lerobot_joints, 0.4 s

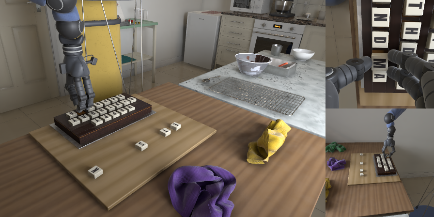R joints 63 62 -95 115 -69 -24 131, 552 -376 82, 1 0 -100, 99 14 1, 24, tips 0 -24 177, 15 22 179, -15 23 178. Torso joints 885. Base. Camera 1334 -627 475, -69 56 -46, 61 79 4
{"j1.pos": 63.2, "j2.pos": 61.8, "j3.pos": -94.6, "j4.pos": 115.0, "j5.pos": -68.6, "j6.pos": -23.9, "j7.pos": 131.4, "grip.pos": 16, "thumb_x.pos": 0.0, "thumb_y.pos": -24.0, "thumb_z.pos": 176.9, "index_x.pos": 15.2, "index_y.pos": 21.9, "index_z.pos": 178.5, "middle_x.pos": -15.2, "middle_y.pos": 22.9, "middle_z.pos": 178.3, "t1.pos": 884.5, "forward.pos": 0.0, "left.pos": 0.0, "turn_left.pos": 0.0}

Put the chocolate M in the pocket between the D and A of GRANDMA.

{"j1.pos": 62.6, "j2.pos": 61.4, "j3.pos": -94.7, "j4.pos": 114.2, "j5.pos": -67.9, "j6.pos": -24.2, "j7.pos": 130.7, "grip.pos": 6, "thumb_x.pos": 0.0, "thumb_y.pos": -19.0, "thumb_z.pos": 175.4, "index_x.pos": 15.2, "index_y.pos": 17.8, "index_z.pos": 177.2, "middle_x.pos": -15.2, "middle_y.pos": 19.2, "middle_z.pos": 177.4, "t1.pos": 884.6, "forward.pos": 0.0, "left.pos": 0.0, "turn_left.pos": 0.0}
